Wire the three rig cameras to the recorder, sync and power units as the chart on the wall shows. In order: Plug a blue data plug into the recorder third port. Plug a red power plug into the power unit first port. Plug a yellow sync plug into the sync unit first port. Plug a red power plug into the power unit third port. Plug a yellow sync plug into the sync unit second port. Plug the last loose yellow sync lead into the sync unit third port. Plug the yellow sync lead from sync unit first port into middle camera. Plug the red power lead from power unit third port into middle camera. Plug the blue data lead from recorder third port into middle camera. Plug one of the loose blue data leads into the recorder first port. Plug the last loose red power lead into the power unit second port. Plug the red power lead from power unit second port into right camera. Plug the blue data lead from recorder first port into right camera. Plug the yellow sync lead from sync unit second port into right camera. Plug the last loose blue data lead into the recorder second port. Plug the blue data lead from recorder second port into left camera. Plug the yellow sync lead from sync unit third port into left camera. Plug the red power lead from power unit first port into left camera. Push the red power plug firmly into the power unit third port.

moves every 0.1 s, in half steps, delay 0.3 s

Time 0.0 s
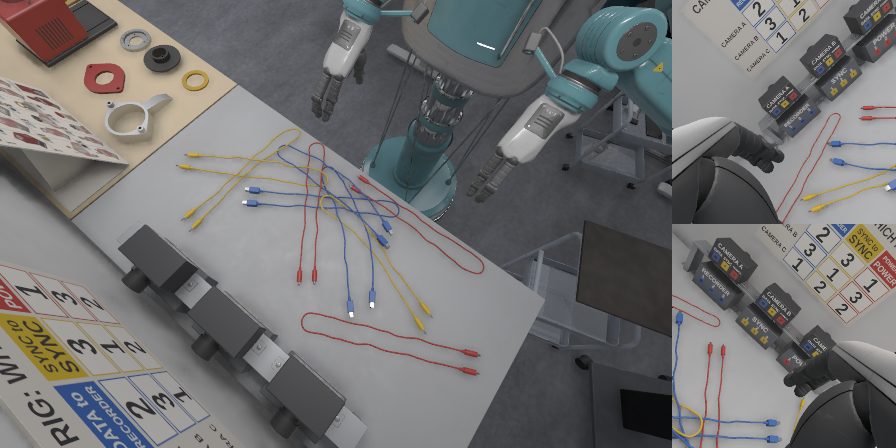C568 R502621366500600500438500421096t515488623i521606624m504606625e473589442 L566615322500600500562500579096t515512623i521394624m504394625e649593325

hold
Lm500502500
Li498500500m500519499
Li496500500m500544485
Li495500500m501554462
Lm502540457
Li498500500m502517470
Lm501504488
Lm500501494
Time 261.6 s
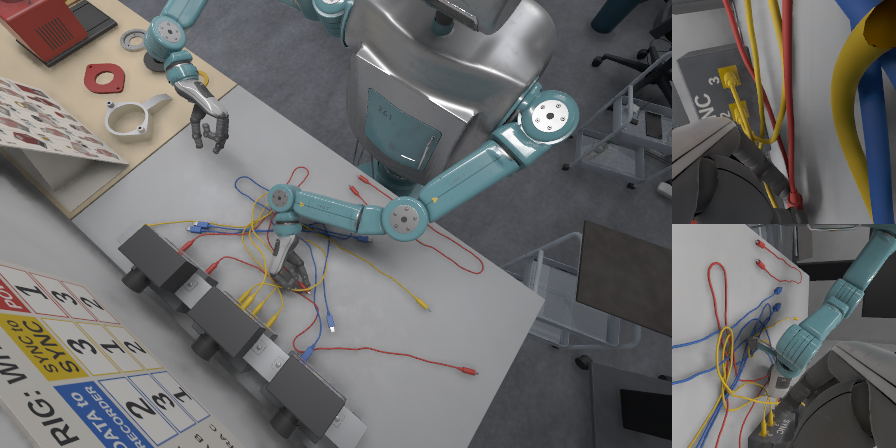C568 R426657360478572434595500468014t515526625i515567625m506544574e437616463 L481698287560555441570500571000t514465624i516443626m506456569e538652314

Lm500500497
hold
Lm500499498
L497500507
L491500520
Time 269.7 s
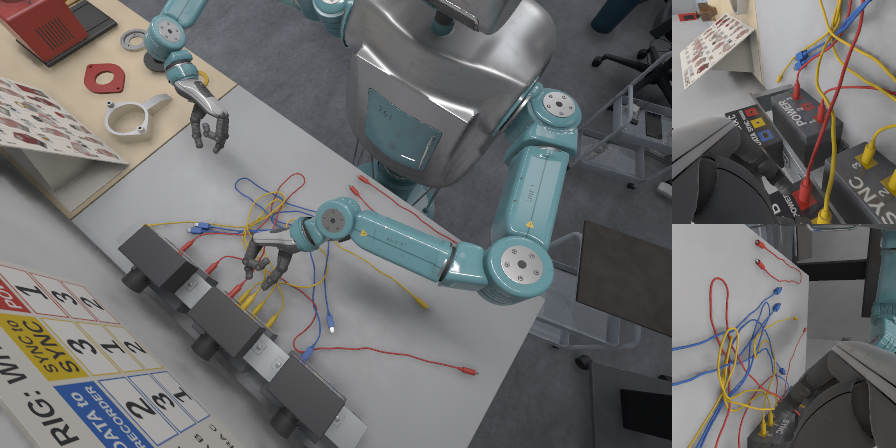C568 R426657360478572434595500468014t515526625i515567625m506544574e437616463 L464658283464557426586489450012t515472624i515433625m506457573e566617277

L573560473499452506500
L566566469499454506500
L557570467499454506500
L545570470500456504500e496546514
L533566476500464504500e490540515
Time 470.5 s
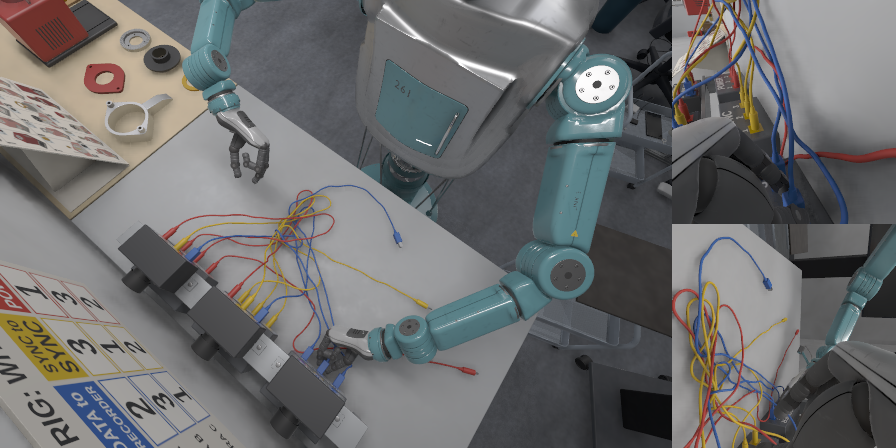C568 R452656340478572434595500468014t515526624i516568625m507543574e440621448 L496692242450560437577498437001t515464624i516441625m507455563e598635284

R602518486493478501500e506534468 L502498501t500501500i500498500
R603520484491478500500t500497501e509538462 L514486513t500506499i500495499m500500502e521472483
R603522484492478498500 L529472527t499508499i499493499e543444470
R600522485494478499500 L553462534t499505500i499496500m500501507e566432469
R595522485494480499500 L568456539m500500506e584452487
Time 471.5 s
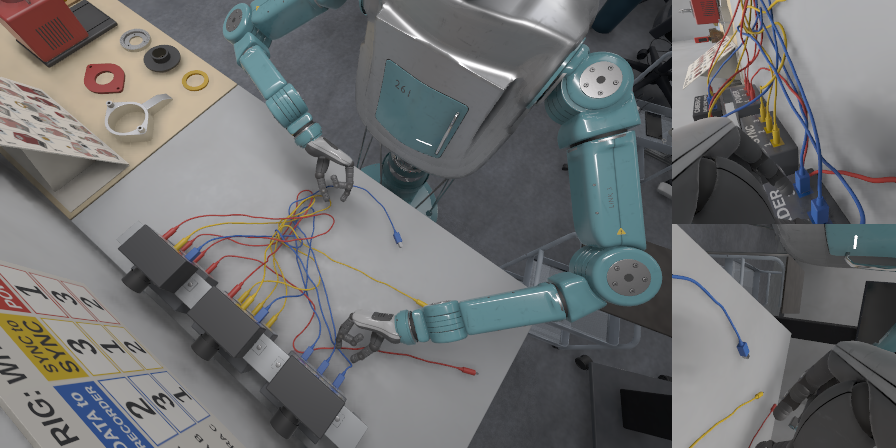C568 R503666333502564423600498501012t515527624i516566625m507544574e447641430 L510682250451560437578498437015t515474624i515433625m507455569e616623280

R591542481492480498500 L596472503495462502500m500500502
R587550479494480499500 L600474499496460503500
R576558479493480501500 L601476497496458503500m500500501
R558556481496486500500 L603480493497458501500m500501501
R534552485498494499500 L602482491497458501500
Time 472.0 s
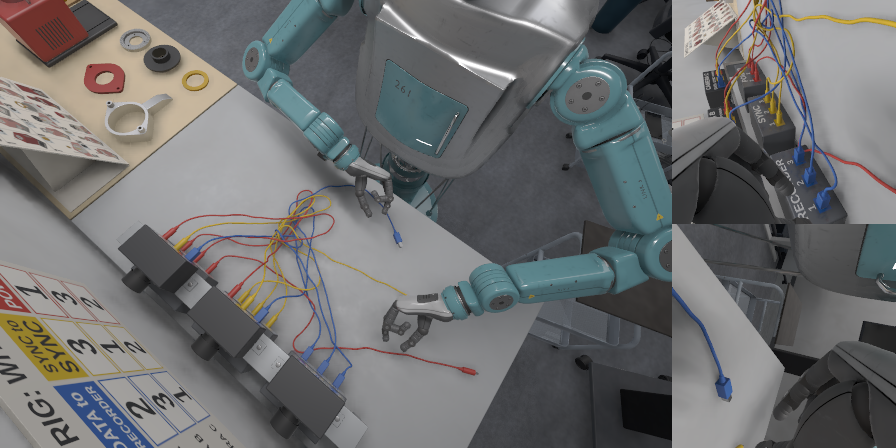C568 R529675328517559421598499520012t515527624i516566625m507544574e457653417 L536673254468559426591497459013t515473624i515433625m506456572e641627292

R516536490 L601484488497460501500m500501501
R506518496 L601486488497460501500m500500501
L600488485497460501500
Re502500501 L599488483496460503500e486384478
L591490481496466503500e484404488
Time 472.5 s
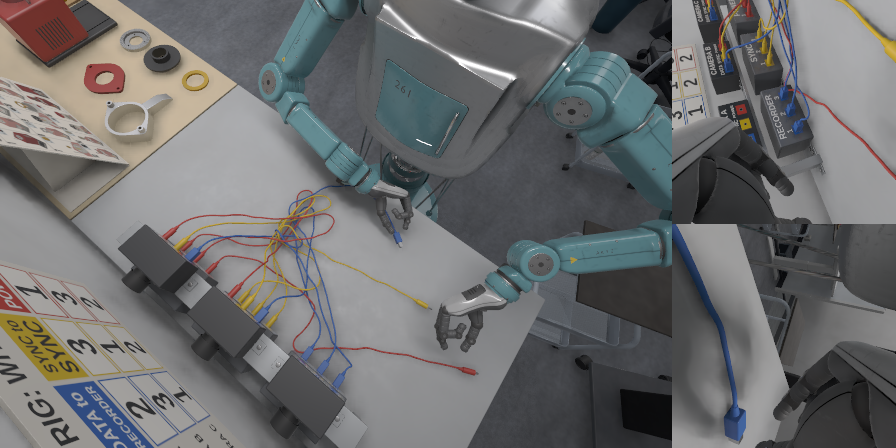C568 R542689323525556421595500530012t515527624i516566625m507544574e466658409 L564667252497556418600498495013t515473624i515433625m506457574e657613299

L582492481497474501500
L556496489500484500500
L527498495500492500500
hold
hold
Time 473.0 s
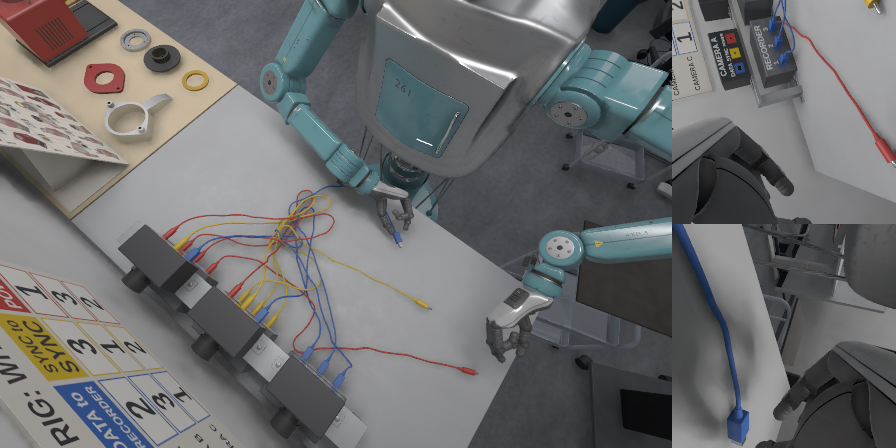C568 R543689323525556421595500530012t515527624i516566625m507544574e467658409 L589664248521554419597500525013t515473624i515433625m506457574e654585295

hold
hold
R502516492
R502530486499498502500
R502534490
R502530496
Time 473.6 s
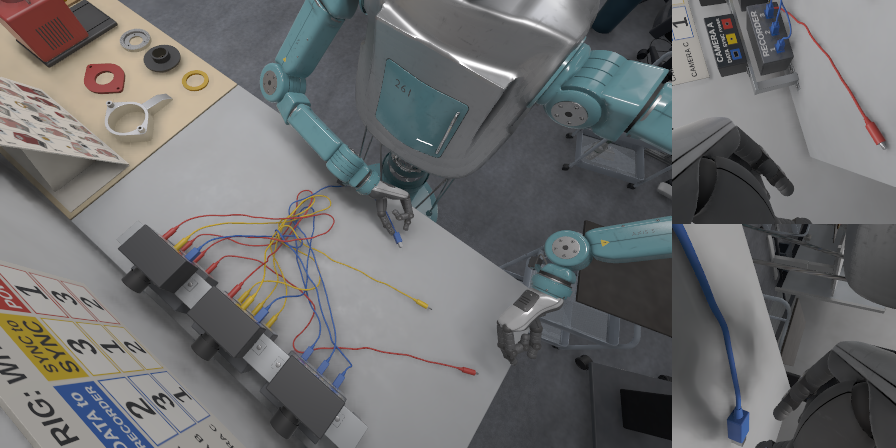C568 R543689323525556421595500530012t515527624i516566625m507544574e467658409 L593664247524554419596500528013t515473624i515433625m506457574e654583296

R502522501
R500514500
hold
hold
Ri499501500
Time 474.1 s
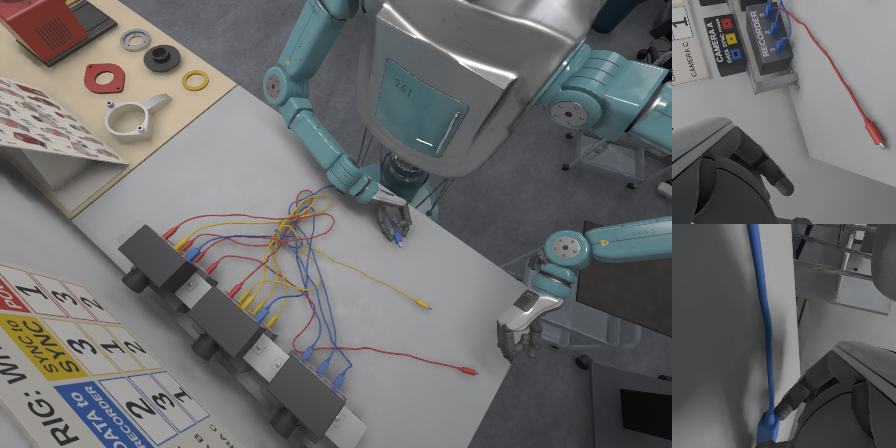C568 R543697321525556421595500531012t515527624i516566625m507544574e469659408 L593664247524554419596500528013t515473624i515433625m506457574e654583296

hold
Rt500504500i500499500
Rt500506500i500496500
hold
Rt500505500i500496500
Rt500505500i500496500
Rt500505500i500496500
Rt501504499i501496499
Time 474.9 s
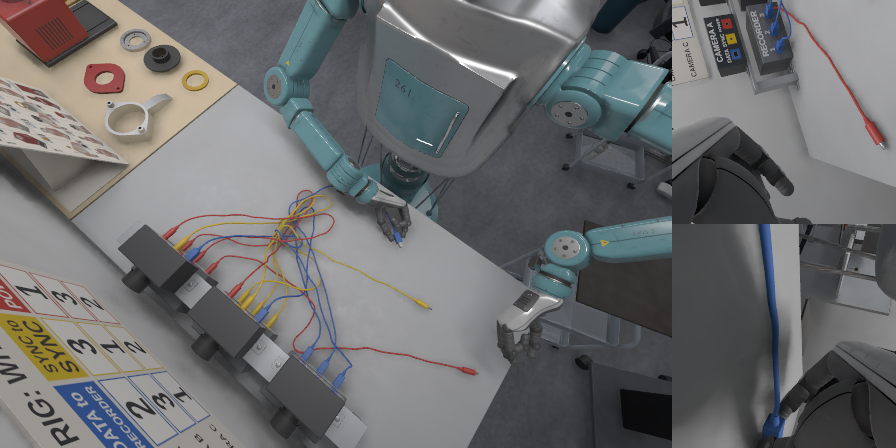C568 R543697321525556421595501531006t515532625i515563625m507544574e469659408 L593664247524554419596500528013t515473624i515433625m506457574e654583296

Rt501513495i502488495m500500498
Rt503522491i504479492m500500497
Rt503523490i504478491m500500497
Rt503523490m500500497
Ri503477490m500500497
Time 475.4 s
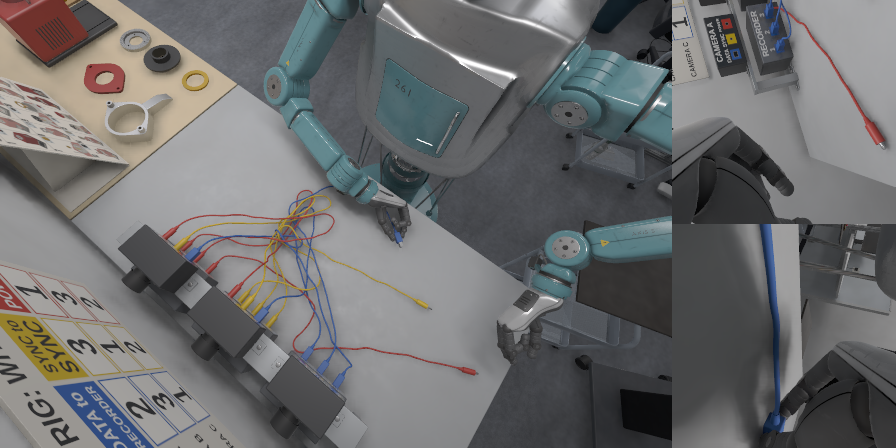C568 R543697321525556421595500531001t515536624i516560625m507544573e469659408 L593664247524554419596500528013t515473624i515433625m506457574e654583296

Rm500500497
Rt503522491m500500497
hold
Rm500500497
hold
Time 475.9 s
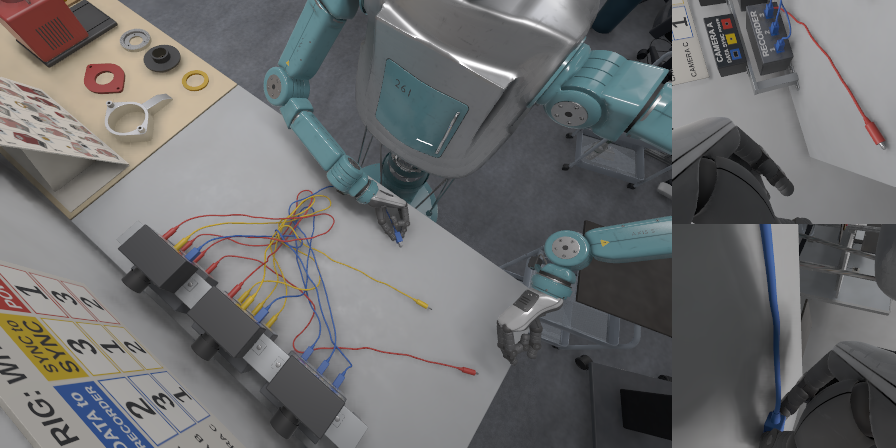C568 R543697321525556421595500531000t515537624i516560625m507544568e469659408 L593664247524554419596500528013t515473624i515433625m506457574e654583296

hold
Rm500501498
R500496500
R500492500
R500482500
R500474500
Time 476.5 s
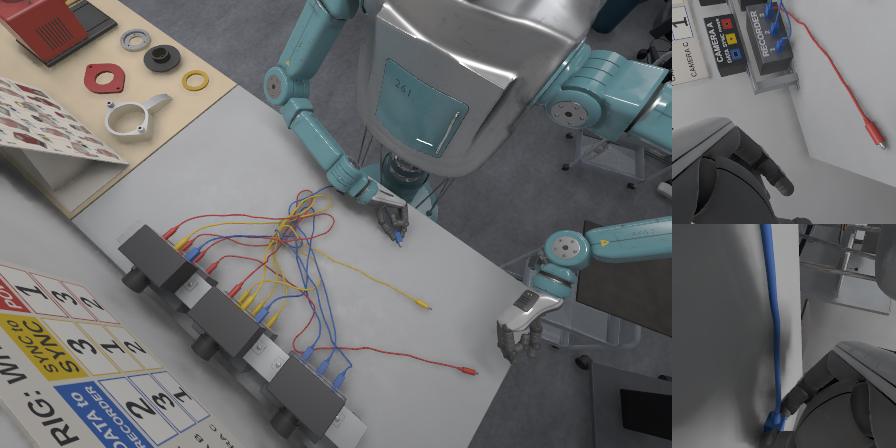C568 R543697321525556421595500531001t515537624i516560625m507544564e469659408 L593664247524554419596500528013t515473624i515433625m506457574e654583296

R500466500
R500464500
R500476500
hold
hold
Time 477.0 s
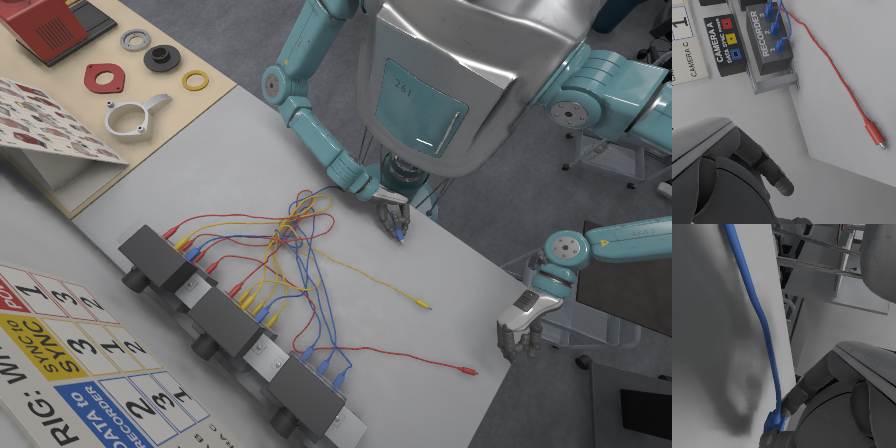C568 R543692321525556421595500531001t515537624i516560625m507545563e468658407 L593664247524554419596500528013t515473624i515433625m506457574e654583296

hold
R498488486t505532484i506468483
R495476469500502500500t505536481i507465480
R492466452501510498500i507464479
R489464439501518498500t506536480
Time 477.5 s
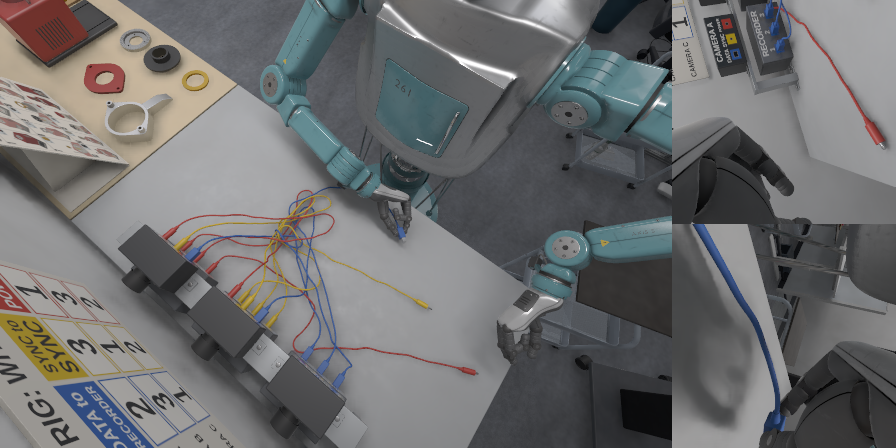C568 R543689321525556421595500531001t515537624i516560625m507545563e467658407 L593664247524554419596500528013t515473624i515433625m506457574e654583296

R484468431499522497500
R481476424499522497500
R477488423501524498500
R474500424500524500500
R473512425498524499500
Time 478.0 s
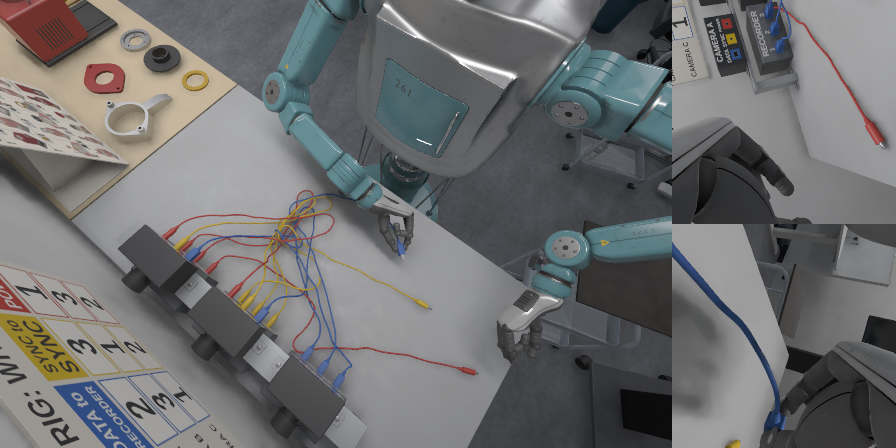C568 R539681306516556419598499518000t515537624i516560625m507545563e469656399 L593664247524554419596500528013t515473624i515433625m506457574e654583296

R473520427499524497500
R473532430501524498500
R475542437500524500500
R481550451498516499500
R487556467498510499500
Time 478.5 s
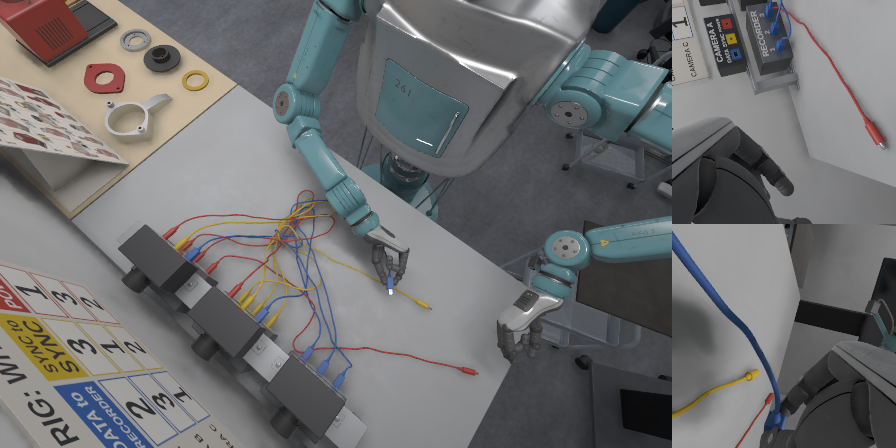C568 R532683285499556417600497497000t515537624i516560625m507545563e477656389 L593664247524554419596500528013t515473624i515433625m506457574e654583296

R491548482
R495536491
R499520497
hold
hold
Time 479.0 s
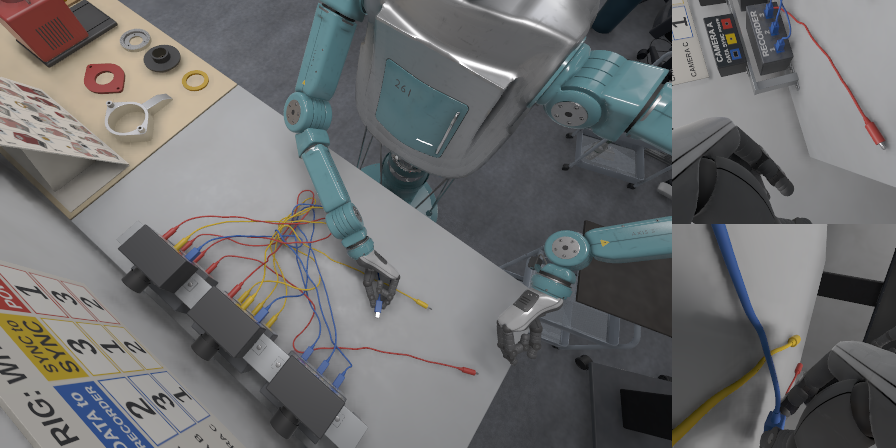C568 R528694276490556417599496486000t515537624i516560625m507545563e484655383 L593664247524554419596500528013t515473624i515433625m506457574e654583296

hold
Rt505530486i506470485
R500502500t502512496i502488496
Rt500499500i501500500
Ri501501500 L497500501
Rt500499500i500502500 L479502512500504500500
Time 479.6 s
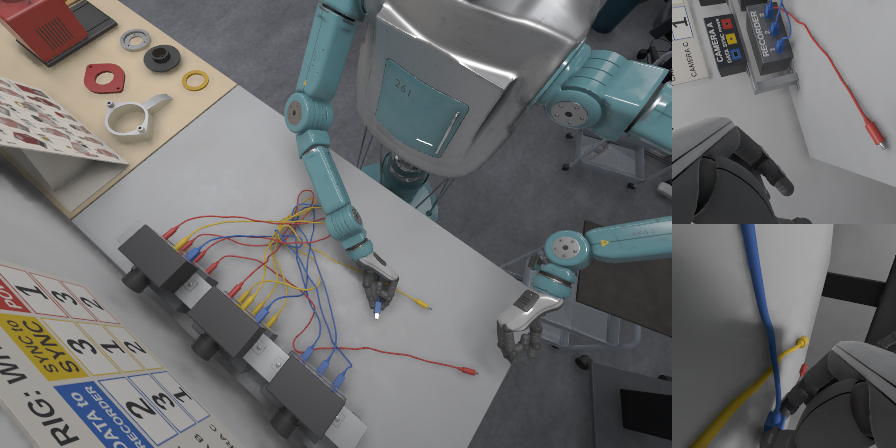C568 R528697275490555417599496486000t515537624i516560625m507545563e484655382 L593664247524554419596500528013t515473624i515433625m506457574e654583296

R500496500t500499500i500502500 L458504524500508500500
R501478503t500495500i500504500m500500501 L434506537500516500500
R500458509t500492500i499505500m500499505 L418508547501522498500
R499432521t500494500i499503500m500498507e481510522 L411512553503526499500
R492414536503502499500i499500500m499499507e475512530 L410514550502526501500
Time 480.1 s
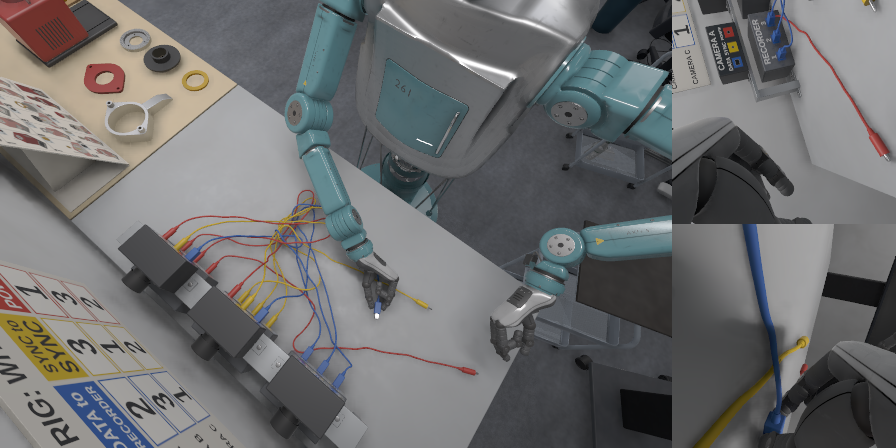C568 R528697275490555417599496486004t515535624i516563625m507545563e484655382 L590664249522554419596500526013t515473624i515433625m506457574e655587296

R480408548504502500500m499500506e468508536 L408514549499528502500
R468414558504504500500 L406518548500528500500
R457424568506504501500 L406522548500528500500
R448434573507506499500m500500501 L407526547500528500500
R437444576507506499500m500500501 L411534544502522501500
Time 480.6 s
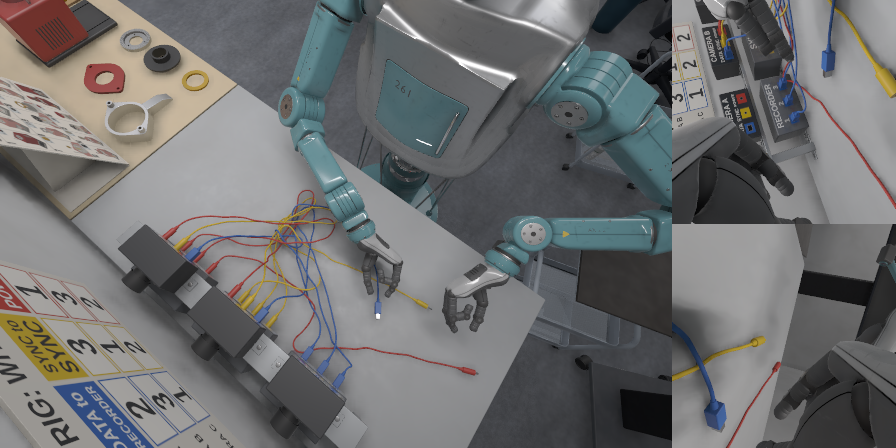C568 R526679283490557418599497485012t515528624i515567625m506543571e478657389 L565667262503555417600500504013t515473624i515433625m506457574e657620302

R432454578507504499500 L412542540502516501500
R427464578504504500500 L419552535
R424470577504504500500 L431560525e432562521
R421476578507504499500 L455560512
R419478577507504499500e450464587 L475550501
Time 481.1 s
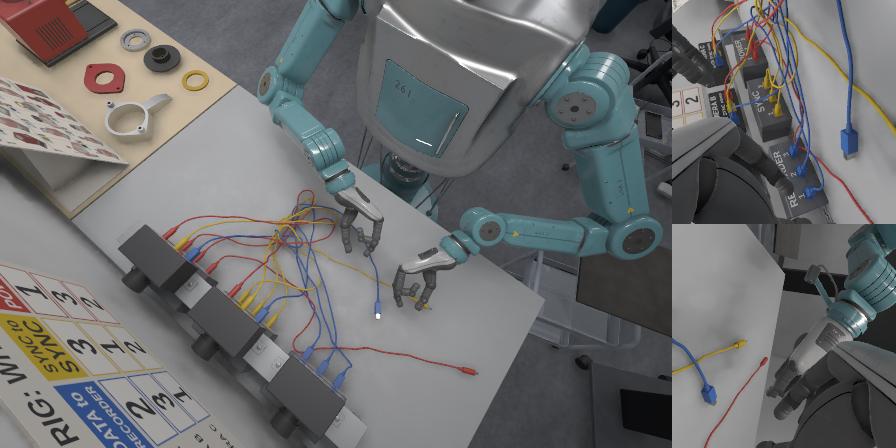C568 R511662302486561422598497480012t515527624i515567625m506543574e464654402 L539676274486556418599500483013t515473624i515433625m506457574e641645306

R419480577507504499500 L492532498
R417482576507504499500
R416484575507504499500
R416486575506506501500
R416488575506506501500
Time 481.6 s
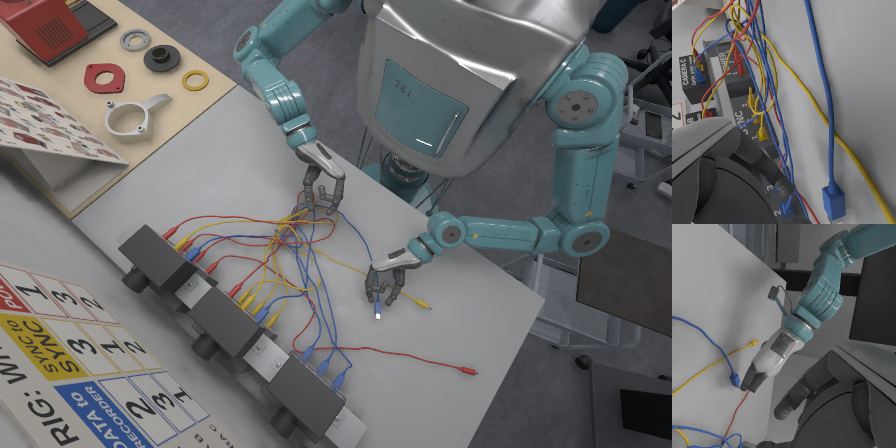C568 R490655323483565426597498476012t515527624i515567625m506543574e450645425 L528689277485556418598500482013t515473624i515433625m506457574e631655310

R414488574505504498500
R415488572505504498500
R418490570506506501500
R429492561506504501500
R441492550504502500500
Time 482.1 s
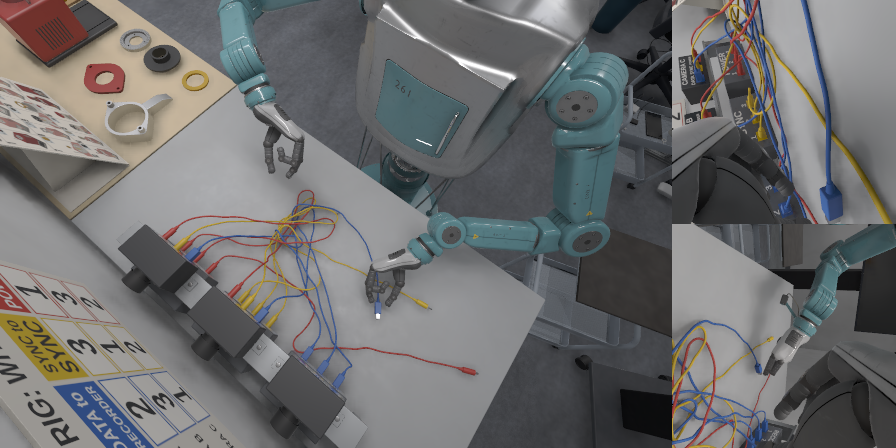C568 R468651344480569431596499472012t515527624i515567625m506543574e444626451 L528689277485556418598500482013t515473624i515433625m506457574e631655310

R465496528
hold
hold
hold
L495516491500492500500
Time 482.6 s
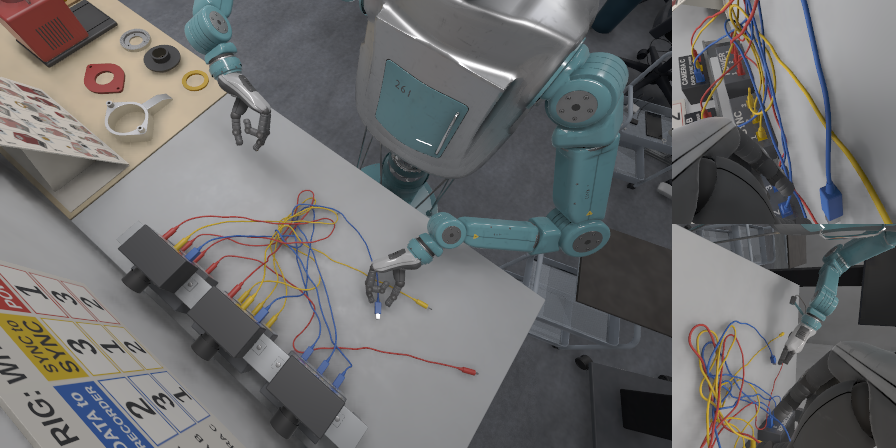C568 R451649358478572434595500469012t515527624i515567625m506543574e445605465 L528689277485556418598500482013t515473624i515433625m506457574e631655310

L494532484500486500500
L494536488500484500500
L497530496500486500500
L498522499
L501514498
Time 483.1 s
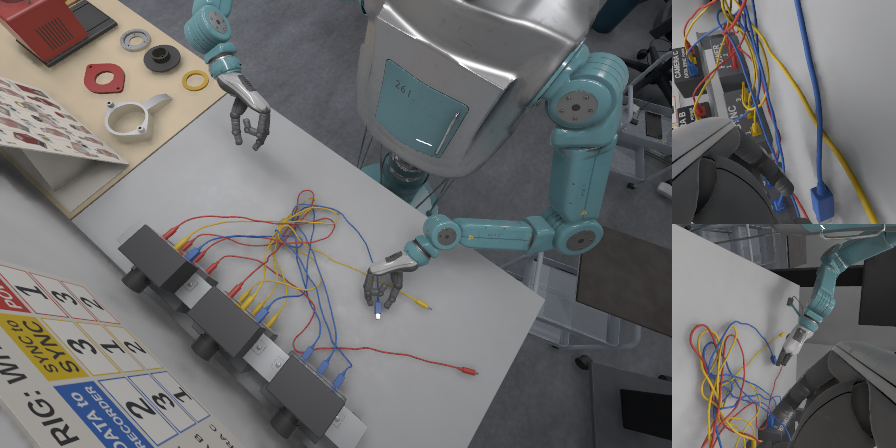C568 R451649358478572434595500469012t515527624i515567625m506543574e445605465 L528692276489556418599500487013t515473624i515433625m506457574e628658312

hold
hold
hold
Lt500498500i500502500
Lt500496500i500504500
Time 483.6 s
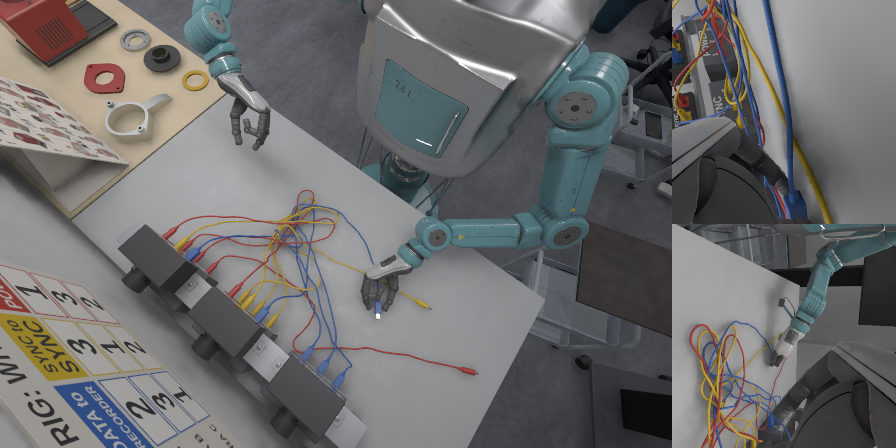C568 R451649358478572434595500469012t515527624i515567625m506543574e445605465 L528697275494556417600500493013t515473624i515433625m506457574e626661316

Lt500496500i500504500
Lt500496500i500505500
Lt500496500i500505500
Lt500496500i501505500
Lt500498500
Lt501492497i502508497m500500499
Lt502483494i503517493m500500497
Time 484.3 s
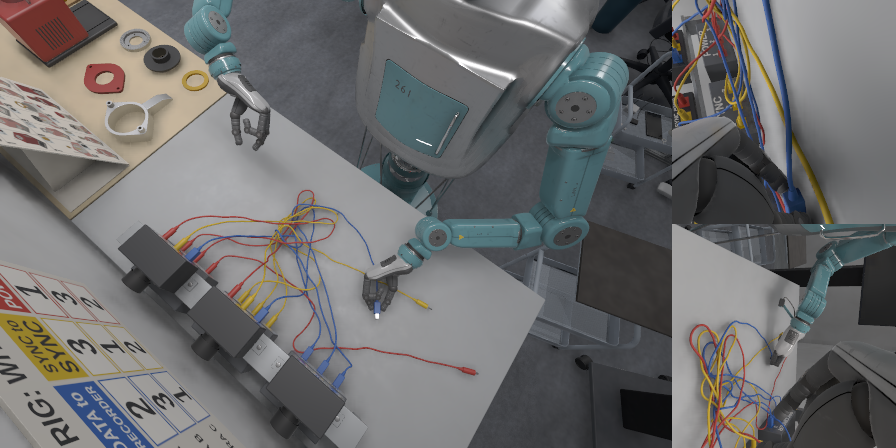C568 R451649358478572434595500469012t515527624i515567625m506543574e445605465 L528697275494556417600500493004t515468624i515439626m506456574e626661316

Lt503476491i504523490
Lt502477491m500500497
Lm500500497
Lm500500497
Lm500500497
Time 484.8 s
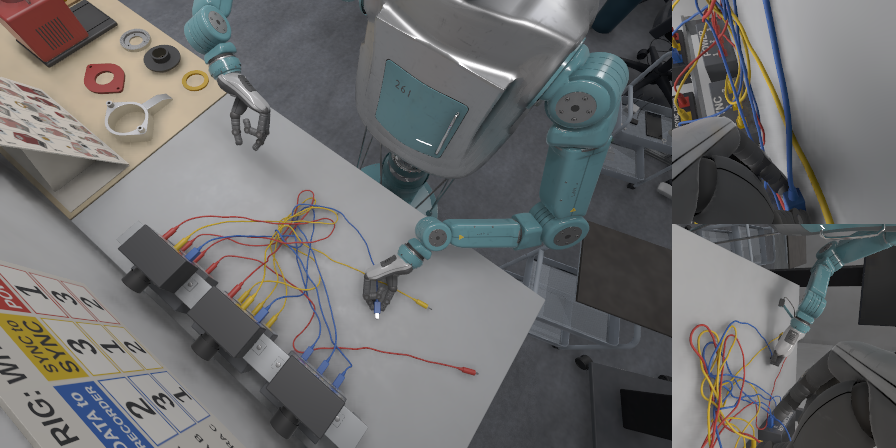C568 R451649358478572434595500469012t515527624i515567625m506543574e445605465 L528697275494556417600500493001t515466624i516442625m506456572e626661316

hold
Lt503478491m500500497
hold
Lm500500497
hold
L500496500m500499497
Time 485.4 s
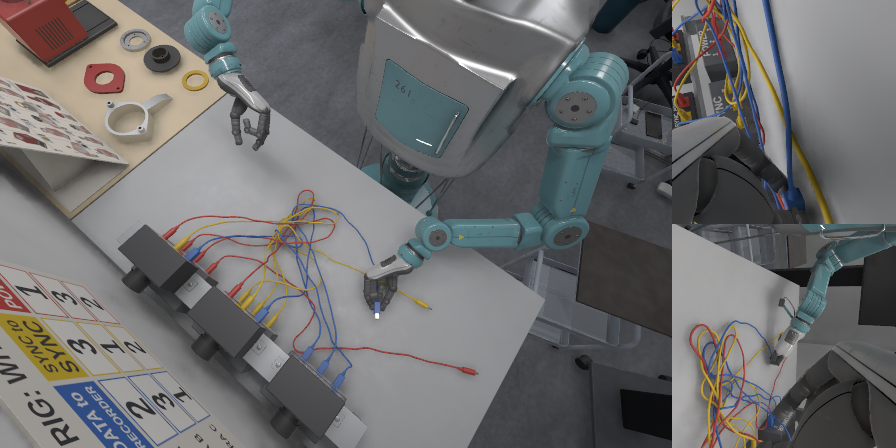C568 R451649358478572434595500469012t515527624i515567625m506543574e445605465 L528697275494556417600500493001t515465624i516442625m507456567e626661316

L499492502
L500484500
L500476500
L500466500
L500462500
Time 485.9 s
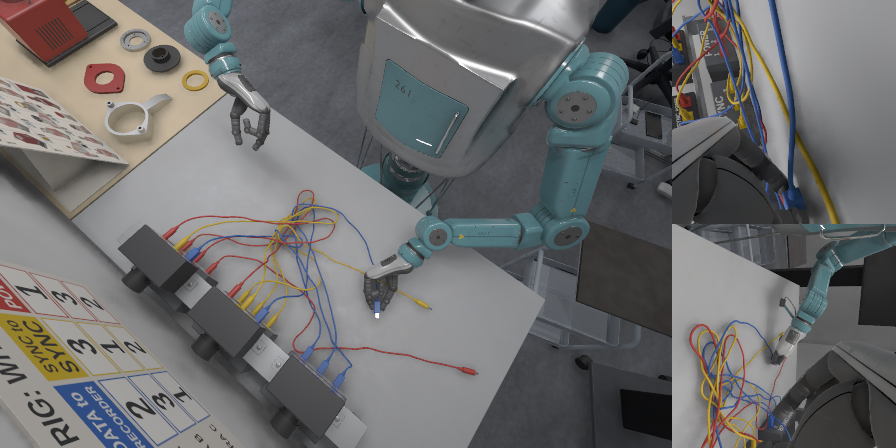C568 R451649358478572434595500469012t515527624i515567625m506543574e445605465 L528697275494556417600500493002t515465624i516441625m507455563e626661316

L500476500
L500492500
hold
hold
L498482495498502495500t505468485i507532483
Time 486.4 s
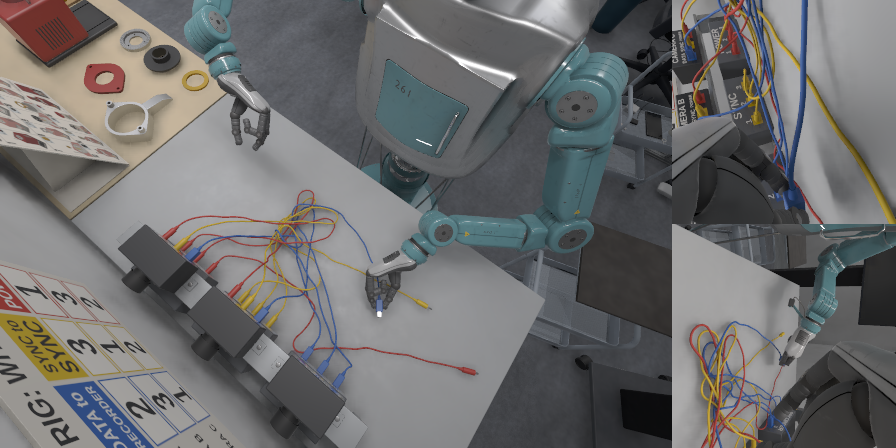C568 R451649358478572434595500469012t515527624i515567625m506543574e445605465 L528689275494556417600500493002t515465624i516441625m507455563e626659313

L496462489495504487500t505464481i507535479
L494454484490508471500t506463481i508537479
L491454482485514457500
L487456481482518449500
L486460478483518448500t506463480
L485466475483518448500
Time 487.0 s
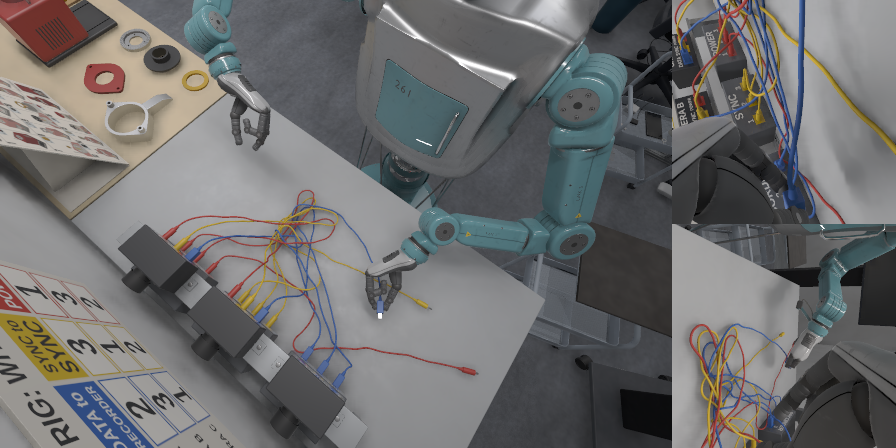C568 R451649358478572434595500469012t515527624i515567625m506543574e445605465 L527684274496554416599493491001t515465624i516442625m507455563e623657308

L483470470483518448500
L482472467482518449500
L481476466480518449500
L477482465481518447500
L475486464483518448500
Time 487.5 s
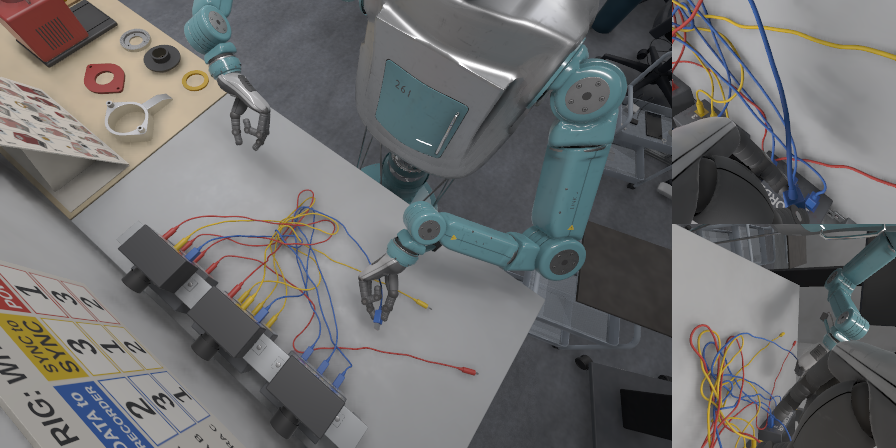C568 R451649358478572434595500469012t515527624i515567625m506543574e445605465 L524673267504539408583447481001t516465624i516442625m507455562e608650295

L476488462482518449500
L476492462482518449500
L473496463482518449500
L473498463482516449500
L475500464486514460500
